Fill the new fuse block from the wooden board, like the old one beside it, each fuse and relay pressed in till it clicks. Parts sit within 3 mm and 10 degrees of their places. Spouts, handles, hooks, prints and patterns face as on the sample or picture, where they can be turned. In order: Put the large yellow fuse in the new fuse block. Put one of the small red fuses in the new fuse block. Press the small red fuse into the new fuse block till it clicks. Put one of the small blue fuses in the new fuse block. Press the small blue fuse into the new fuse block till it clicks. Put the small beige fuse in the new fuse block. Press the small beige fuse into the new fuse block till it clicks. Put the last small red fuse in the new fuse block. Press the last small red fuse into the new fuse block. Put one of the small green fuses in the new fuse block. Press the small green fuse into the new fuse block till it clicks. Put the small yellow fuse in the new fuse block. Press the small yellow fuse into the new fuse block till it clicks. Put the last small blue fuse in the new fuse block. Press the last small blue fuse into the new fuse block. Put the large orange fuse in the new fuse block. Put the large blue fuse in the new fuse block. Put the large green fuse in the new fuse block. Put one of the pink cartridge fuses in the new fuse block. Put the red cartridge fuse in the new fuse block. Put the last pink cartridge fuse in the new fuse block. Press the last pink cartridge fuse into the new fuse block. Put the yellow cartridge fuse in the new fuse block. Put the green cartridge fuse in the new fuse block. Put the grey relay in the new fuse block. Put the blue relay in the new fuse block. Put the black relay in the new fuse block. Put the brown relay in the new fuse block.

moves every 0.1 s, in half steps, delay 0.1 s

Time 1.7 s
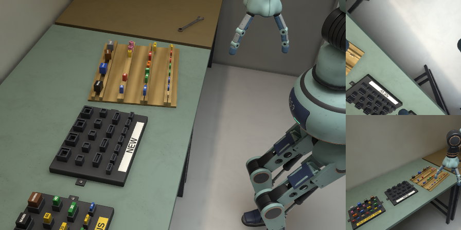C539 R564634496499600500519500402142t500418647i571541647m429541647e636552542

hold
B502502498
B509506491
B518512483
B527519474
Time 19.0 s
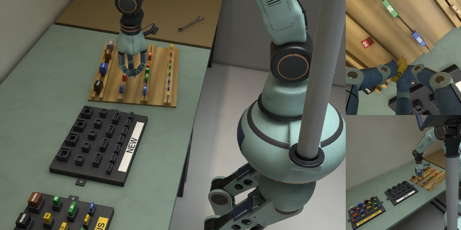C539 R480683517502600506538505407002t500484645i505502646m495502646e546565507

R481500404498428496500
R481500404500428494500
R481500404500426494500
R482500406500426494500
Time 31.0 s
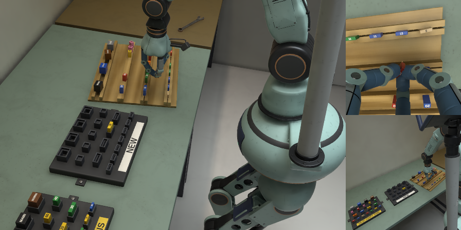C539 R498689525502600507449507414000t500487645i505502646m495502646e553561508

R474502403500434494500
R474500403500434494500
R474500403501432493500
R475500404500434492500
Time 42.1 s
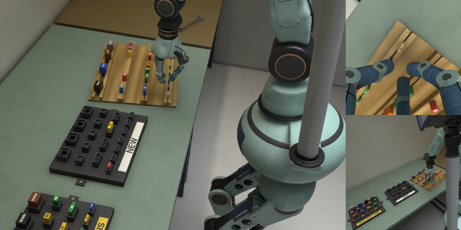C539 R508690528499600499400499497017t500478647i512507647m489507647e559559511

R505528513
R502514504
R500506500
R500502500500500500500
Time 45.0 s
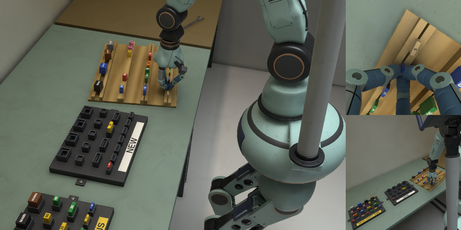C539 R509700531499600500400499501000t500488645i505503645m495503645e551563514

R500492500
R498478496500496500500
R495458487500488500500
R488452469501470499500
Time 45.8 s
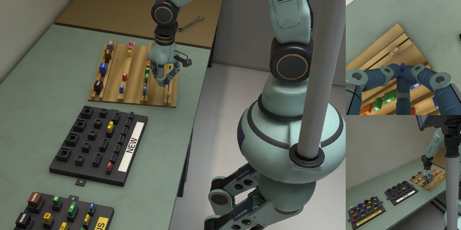C539 R503689516500600503413502451000t500488645i505503645m495503645e558559506

R473500430503422494500
R473500430503424494500
R472500428501424496500
R473500427501424493500
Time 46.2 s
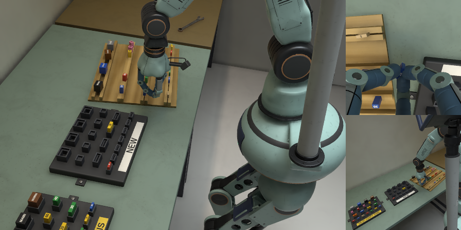C539 R498689502501600507449506414000t500488645i505503645m495503645e555560503

R474500428501424493500
R474502428500424492500
R473500430500424492500
R472500428500424492500
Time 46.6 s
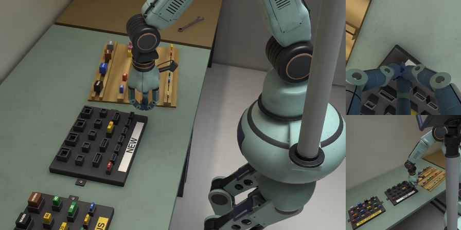C539 R493689486503600509505509401000t500488645i505503645m495503645e549563497

R472500428500424492500
R473500430501424490500
R474500428501424490500
R473502427500424489500
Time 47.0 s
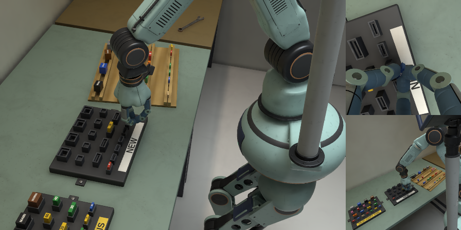C539 R486689469504599513566507425000t500488645i505503645m495503645e542568487

R473502427498424487500
R472502428498428487500
R472504428498434490500
R476510435498450493500
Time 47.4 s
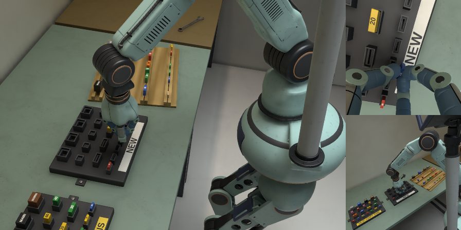C539 R480689453505599516596500470000t500488645i505503645m495503645e536575478

R482516449498472496500
R488518469499490499500
R494514486500496500500
hold
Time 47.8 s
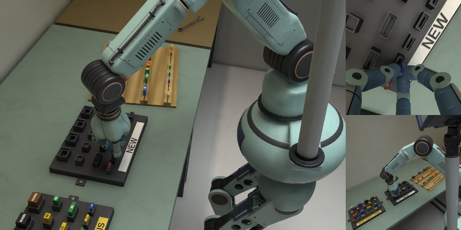C539 R477693445505598517599497484000t500488645i505503645m495503645e533580473

R501502501
hold
hold
hold
R499508501
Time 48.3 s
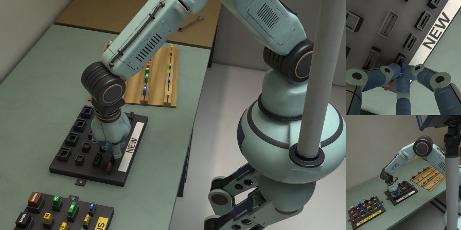C539 R477693445505598517599498484000t500488645i505503645m495503645e533580473

R499514501500502500500
R499514501
R499510499
R498506496
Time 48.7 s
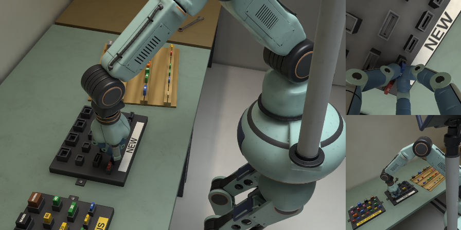C539 R477695445505598517599498483000t500488645i505503645m495503645e532581473

R498502493497500500500
R500504497487500502500
R502506507476500505500
R502510510476500505500
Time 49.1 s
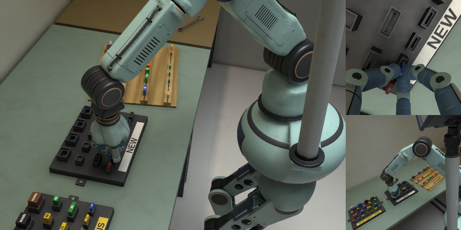C539 R477696444505599513599497483000t500488645i505503645m495503645e532580474

R500512508483500503500
R500510506
R500508503497500500500
hold
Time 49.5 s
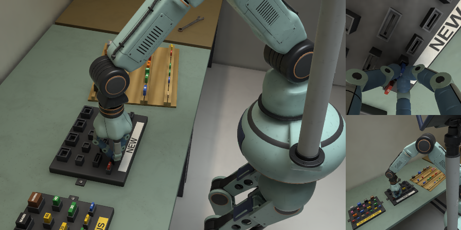C539 R477697445502600500599498484000t500488645i505503645m495503645e533577478

hold
R501516501
R501520501
R499512501
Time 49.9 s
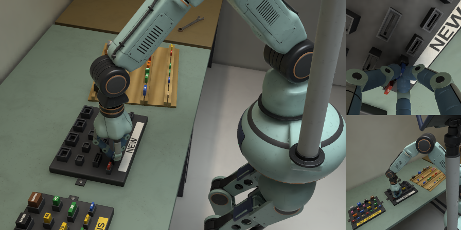C539 R477697446502600499599498483000t500488645i505503645m495503645e533577479

R499506501i467481467m533481467
R499502501
R500498500
hold
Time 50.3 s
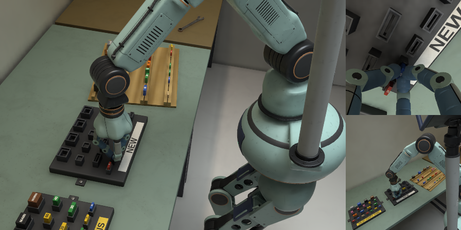C539 R477697446502600499599498484000t500488645i504503645m495503645e533577479

hold
Rt500511493i481489485m519489485
Rt500486499i507504501m493504501
Rt500489497
Rt500490496
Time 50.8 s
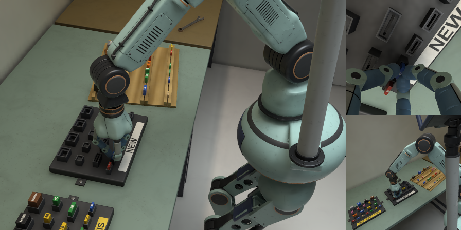C539 R477697446502600500599498483006t500482644i507504645m493503645e533577479

Rt500495500
Rt500500503
Rt500502504
Rt500502503
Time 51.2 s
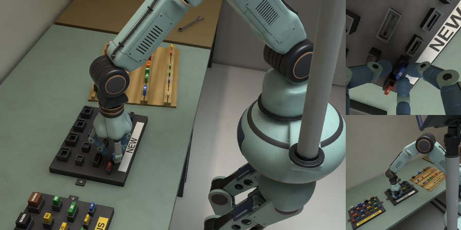C539 R477697446502600500599498483018t500476644i511507646m488507646e533577479

hold
hold
hold
R500484500500500503500t500505500i498498500m503499500
R499472501500500506500t500511500
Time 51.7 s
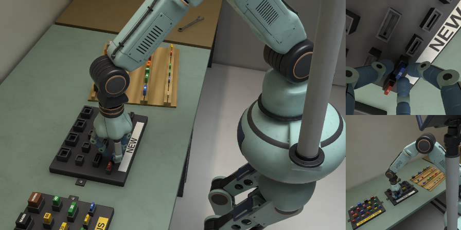C539 R477697446502600500599498483017t500477646i512507646m488507646e533577479

R496476502t500511500
R492488503t500506497i490495495m509494495
R489498503t500503500i499500500m500499500
R492504500t500508496i490494494m510494494
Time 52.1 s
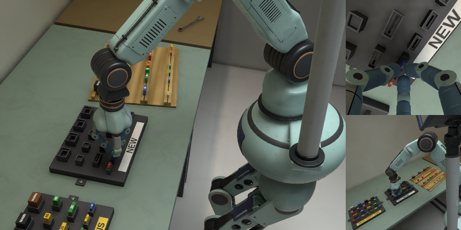C539 R476692446500600500599500483002t500488645i507503645m493504645e535575480

R497512500t500516492i481490486m519490486
R500516500t500500502i502502502m498502502
R500516500t500499501i499501500m501501500
R501514501m501500500
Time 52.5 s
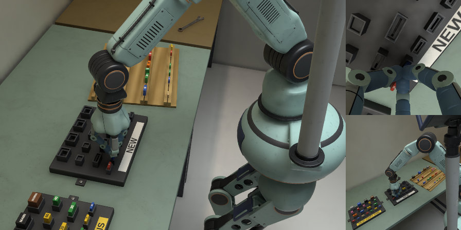C539 R475694446500600500599500483000t500492645i506502644m494503644e534576479

R501516501t500499501i504503502m496502502
R500512500m496503503
R500504500i505504503m495504503
R501498501i505504504m495504504
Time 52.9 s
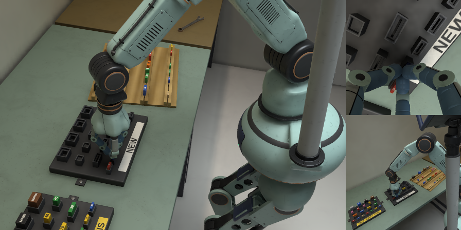C539 R475695446500600499599500483001t500489647i507503644m493503645e534577479

R501492501i505504504m495504504
R500490500
Ri500501500m500501500
R500498500i498499499m502499499
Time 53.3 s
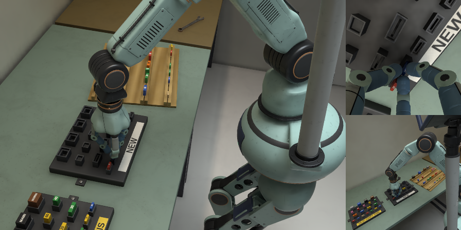C539 R475693446500600500599500483010t500489647i512507648m488507649e534576480

Ri498498498m502498498
hold
Rt500489499i501500499m498501499
Rt500488500i502501500
Rt500490500
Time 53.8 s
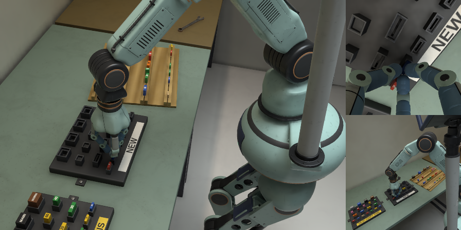C539 R475693446500600500599500483010t500484647i510506646m490506646e534576480

hold
hold
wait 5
R500494500
R501486501500502500500
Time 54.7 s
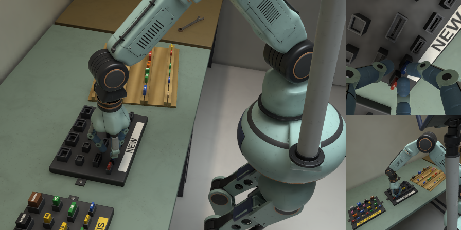C539 R475693446500600500599500483017t500477647i512506647m488507647e534576480

R507472515499508501500
R516464535500518500500
R525472555500542500500
R531488566500566500500
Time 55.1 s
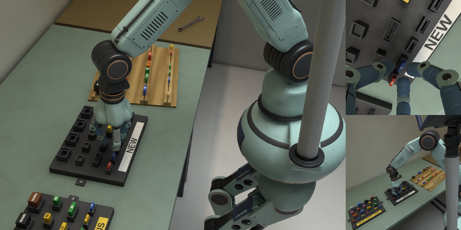C539 R477688450499600499597500477017t500477647i512506647m488507647e538572483

R531496569500578500500
R531500569501582499500
R531500566501582499500
R531500566501582499500
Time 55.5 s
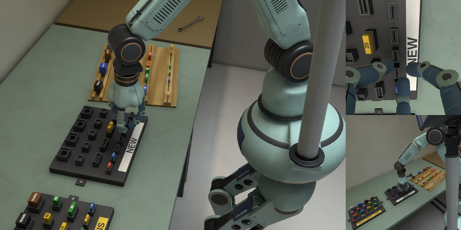C539 R484686467499600499564500423017t500477647i512506647m488507647e546565492

R531500569501582499500
R531500569500582500500
R531500566500582500500
R531500569501582499500
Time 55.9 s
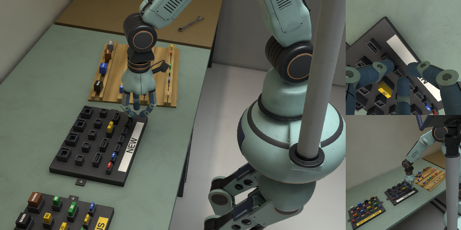C539 R490686480499600499515499401017t500477647i512506647m488507647e551562496

R530500567501580499500
R531500566501580499500
R531500566500582500500
R531500566500582500500
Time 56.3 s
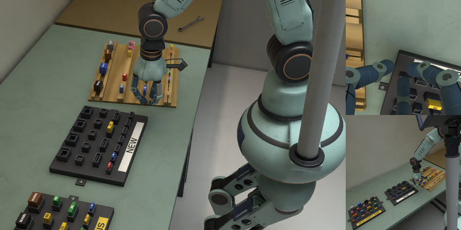C539 R498686497499600500447499415017t500477647i512506647m488507647e558559502

R531500566501580499500
R530504567501582499500
R528512566500578500500
R528520560500568500500
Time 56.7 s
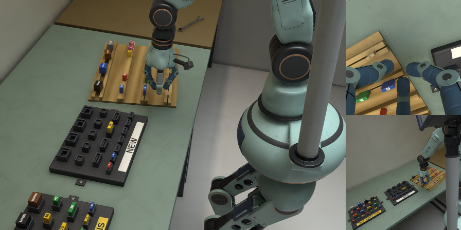C539 R504687510499600500410499456017t500477647i512506647m488507647e561558505

R522532546501546499500
R515538531501524499500
R506530514501510499500
R502516504
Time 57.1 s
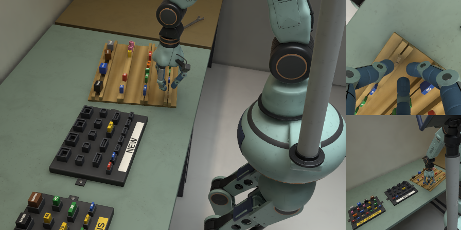C539 R509693520499600500400499491017t500477647i512506647m488507647e558559509

hold
hold
hold
R499506501500498500500
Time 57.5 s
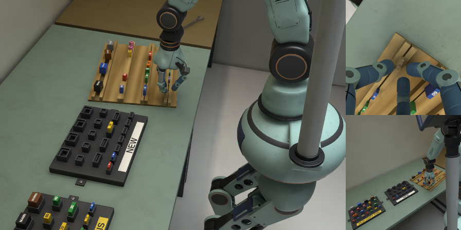C539 R509695521500600500400500493017t500477647i512506647m488507647e556560509

R499514501500496500500
R500520500
R500524500
R500518500
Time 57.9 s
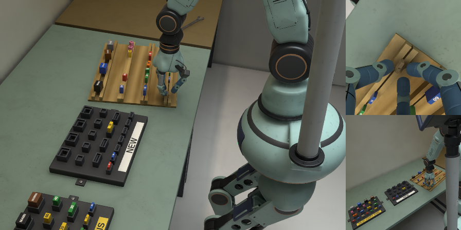C539 R509699521500600500400500491017t500477647i512506647m488507647e552562510

R500510500
hold
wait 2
Rt500506500i495498500m504497500
hold
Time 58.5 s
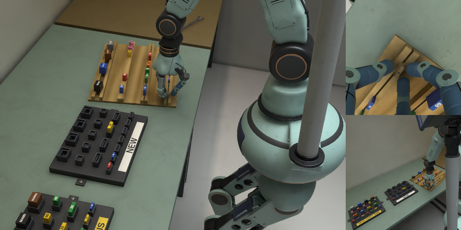C539 R509700521500600500400500491017t500478647i512506647m488507647e551562510

Rt500506500i495497500m504497500
Rt500506500i495497500m505497500
Rt500506500m505498500
Rt500502499i498499499m502499499
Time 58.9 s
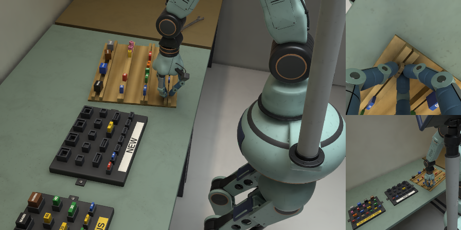C539 R509700521500600500400500491005t500485647i507504648m492504647e551562510

Rt500512493i484490488m515491489
Rt500523485i472483474m528484475
Rt500530479i465480464m534480465
hold
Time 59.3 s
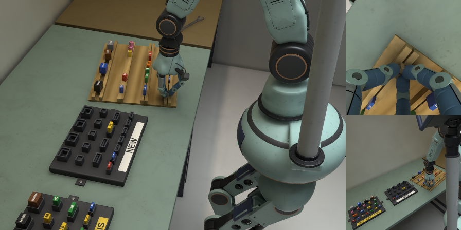C539 R509700521500600500400500491000t500487646i505503646m494503646e551562510

hold
Rt500528481
hold
hold
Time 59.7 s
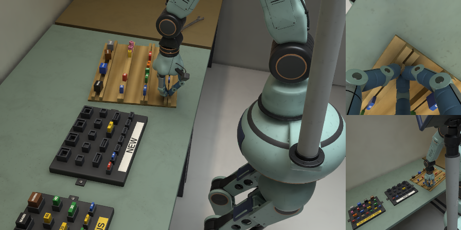C539 R509700521500600500400500491000t500488645i504503646m494503645e551562510

R500496500
R500492500
R497478494501494501500
R493458487501482501500
R488452472501462499500m533481467
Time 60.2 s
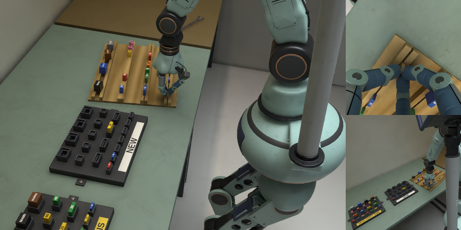C539 R508698521499600500401499489000t500488645i504503646m495503645e554561510

R481460457503440497500
R475476445504426496500
R472488440504422496500
R473496438503422494500
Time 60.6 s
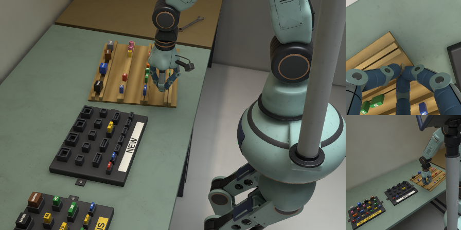C539 R504689510500600503417502444000t500488645i504503646m495503645e558559504

R472498440503420494500
R470500438501420496500
R472502437501420493500
R472500440501420493500
